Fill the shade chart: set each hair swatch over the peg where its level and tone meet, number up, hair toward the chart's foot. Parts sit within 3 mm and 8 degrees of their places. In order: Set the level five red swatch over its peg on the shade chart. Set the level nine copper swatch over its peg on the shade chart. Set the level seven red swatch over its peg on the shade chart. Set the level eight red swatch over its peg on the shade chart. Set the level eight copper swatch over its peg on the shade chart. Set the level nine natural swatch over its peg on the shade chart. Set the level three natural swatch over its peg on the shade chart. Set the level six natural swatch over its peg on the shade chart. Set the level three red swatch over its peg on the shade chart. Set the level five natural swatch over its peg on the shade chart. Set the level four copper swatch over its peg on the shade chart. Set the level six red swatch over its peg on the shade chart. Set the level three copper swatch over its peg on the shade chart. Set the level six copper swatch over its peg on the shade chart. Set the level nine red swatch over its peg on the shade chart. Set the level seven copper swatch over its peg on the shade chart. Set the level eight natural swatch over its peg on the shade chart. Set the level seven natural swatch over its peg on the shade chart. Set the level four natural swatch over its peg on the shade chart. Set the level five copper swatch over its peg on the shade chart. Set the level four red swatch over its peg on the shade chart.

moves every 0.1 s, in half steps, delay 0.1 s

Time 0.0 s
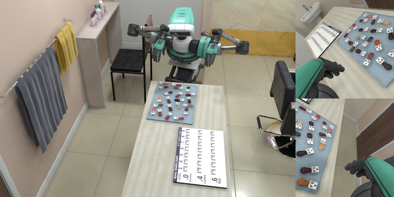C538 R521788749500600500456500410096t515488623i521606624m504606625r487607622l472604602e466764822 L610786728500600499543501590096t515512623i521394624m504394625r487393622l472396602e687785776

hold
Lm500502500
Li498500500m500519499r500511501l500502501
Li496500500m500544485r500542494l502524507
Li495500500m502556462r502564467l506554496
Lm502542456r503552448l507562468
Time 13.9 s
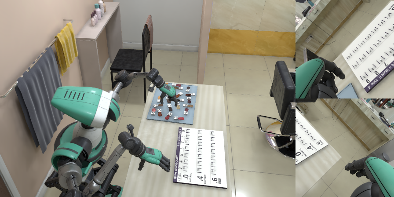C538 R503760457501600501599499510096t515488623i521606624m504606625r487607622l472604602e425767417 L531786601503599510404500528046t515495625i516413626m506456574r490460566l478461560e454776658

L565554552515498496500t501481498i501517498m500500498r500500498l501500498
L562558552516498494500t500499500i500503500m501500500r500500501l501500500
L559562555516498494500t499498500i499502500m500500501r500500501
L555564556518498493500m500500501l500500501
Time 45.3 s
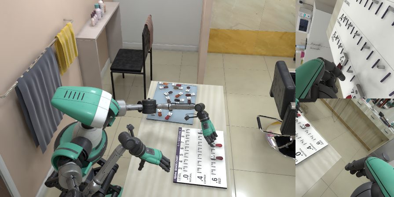C538 R503759456501600501599498510096t515488623i521606624m504606625r487607622l472604602e425767417 L593830565550586496509500600033t515485624i515416625m506457573r490459564l479461559e498803615

L460470549500478521500e482482547
L455476556499476524500r500501501
L455486559498474525500
L454494560495474525500
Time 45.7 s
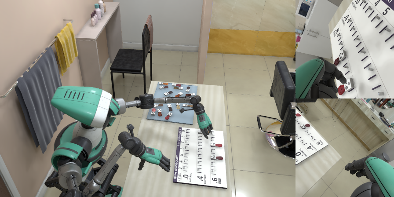C538 R503759457501600501599498510096t515488623i521606624m504606625r487607622l472604602e425767417 L584825576536593503492500600030t515484624i515422625m506457574r490460566l479461559e494800625

L454496560495474525500
L454498560495474525500
L454498560493474526500
L452500561492474525500
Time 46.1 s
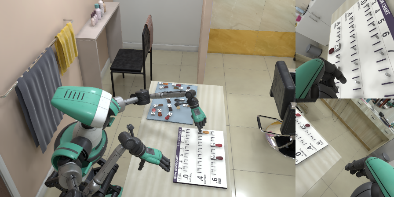C538 R503759457501600501599498510096t515488623i521606624m504606625r487607622l472604602e425767417 L574824590517598505472500596029t515484624i515422625m506457574r490460566l479461559e487799635

L452500561491474523500
L453498563489474525500
L453498563488474523500
L453500563487474522500
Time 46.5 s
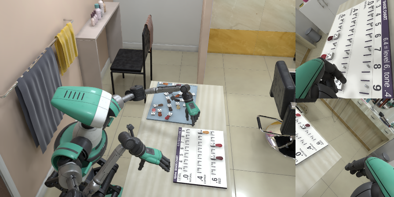C538 R503759457501600501599498510096t515488623i521606624m504606625r487607622l472604602e425767417 L563824603499600499453500588029t515484624i515422625m506457574r490460566l479461559e478797645

L453500563487474522500
L453500563485474523500
L452500564484474521500
L452500564483474520500
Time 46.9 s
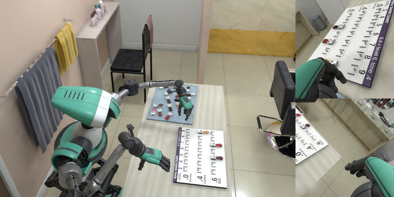C538 R503759457501600501599498510096t515488623i521606624m504606625r487607622l472604602e425767417 L553825617484598487437500577029t515484624i515422625m506457574r490460566l479461559e467792653

L452502564481474518500
L452508561483474517500
L455516559483476514500e453462513
L460522552485480513500e462476508
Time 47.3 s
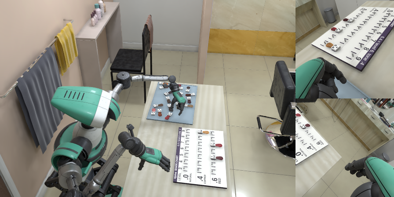C538 R503759457501600501599498510096t515488623i521606624m504606625r487607622l472604602e425767417 L542826630476593471423500563029t515484624i515422625m506457574r490460566l479461559e455781659

L466524544485482510500e473478505
L475522532489486509500
L482516523494490505500
L490508513497496503500
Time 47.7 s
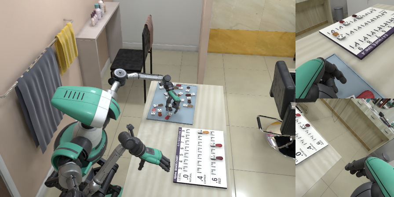C538 R503759457501600501599498510096t515488623i521606624m504606625r487607622l472604602e425767417 L536830638474587459415500553029t515484624i515422625m506457574r490460566l479461559e448776660

L494504505498498501500
hold
L500500500
hold
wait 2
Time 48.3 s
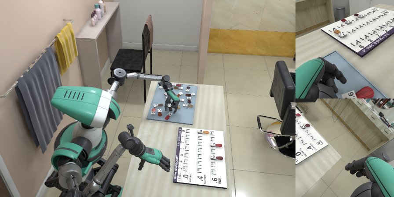C538 R503759457501600501599498510096t515488623i521606624m504606625r487607622l472604602e425767417 L535831639474587458415500552029t515484624i515422625m506457574r490460566l479461559e447775660

hold
hold
L499500498
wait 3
L498514501t500496500i500505500
L497530500500498500500
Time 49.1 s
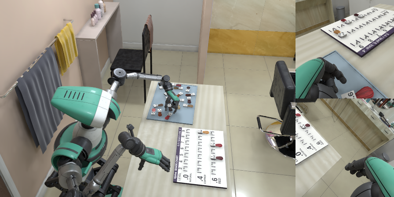C538 R503759457501600501599498510096t515488623i521606624m504606625r487607622l472604602e425767417 L535831639474587457415500552029t515484624i515422625m506457574r490460566l479461559e447775660

L497530500t500496500i500505500
L500520500t500496500i500505500
L500510500t500496500i500505500
Lt500496500i500505500
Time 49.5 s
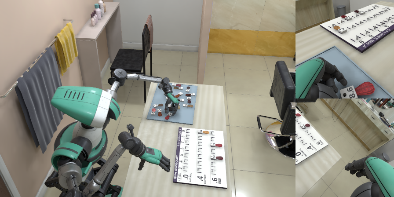C538 R503759457501600501599498510096t515488623i521606624m504606625r487607622l472604602e425767417 L534837639474587457414500551022t515479624i515428625m506457574r490460566l479461559e448776660

Lt500496500i500505500
Lt500496500i500505500
Lt500496500i500505500
Lt500496500i500505500
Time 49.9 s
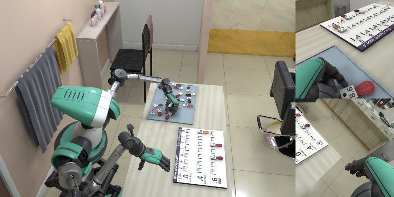C538 R503759457501600501599498510096t515488623i521606624m504606625r487607622l472604602e425767417 L534837639474587457414500551015t515475624i515434626m506457574r490460566l479461559e448776660

Lt500498499i500503499
L500498500t500494499i501507498m500500499r500500499l500500499
L500482500t501489497i502511496m500500497r500500497l501500497
L502466499t501486496i502512496
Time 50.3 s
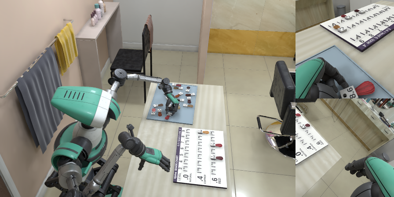C538 R503759457501600501599498510096t515488623i521606624m504606625r487607622l472604602e425767417 L534837639474587457414500551013t515474624i515436625m506457574r490460566l479461559e448776660

L517464496500494500500i502513496m500500497r500500497
L539472491500486500500m500500497r500500497l501500497
L561474485500480500500t501487497m500500497
L577472480500474500500m500500497r500500497
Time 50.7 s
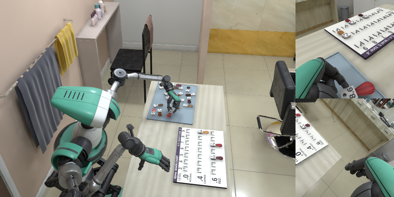C538 R503759457502600501599498510096t515488623i521606624m504606625r487607622l472604602e425767417 L539830638477587456412500547011t515473624i516437625m506456570r490460562l479461556e449776660

L589472475500470500500m500500497r500500497l500500498
L595478473500466500500
L597488473502464499500m500500497r500499498l500499498
L598496470502464499500
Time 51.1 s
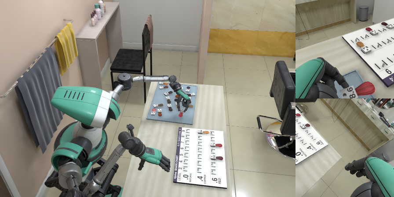C538 R503759457501600501599498510096t515488623i521606624m504606625r487607622l472604602e425767417 L557825633486586452404499527011t515473624i516437625m506456567r491460559l479461553e458785658

L595498467502464499500m500500497r499499499l500499499
L591498468502462499500
L584498466500462497500m500499498r499499499l500499499
L577500464500462497500
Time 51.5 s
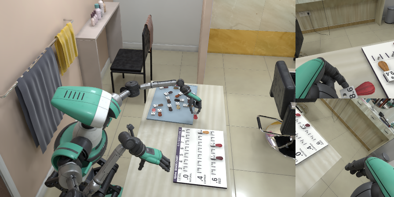C538 R503759457501600501599498510096t515488623i521606624m504606625r487607622l472604602e425767417 L578825626499586450400499500011t515473624i516437625m506456564r490459558l479460552e471795651

L571500464502462499500
L564500462503462500500t502487497r500499499l500499500
L556500461502462499500
L549500459503462497500
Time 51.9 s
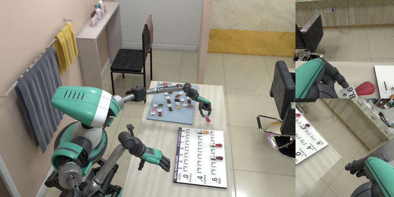C538 R503759457501600501599498510096t515488623i521606624m504606625r487607622l472604602e425767417 L594825618513586451404499473012t515473624i516437625m506455563r490458557l479459551e481798642

L539500457502462499500
L531498456502462499500
L524498454502462499500e527496470
L518500453502464499500
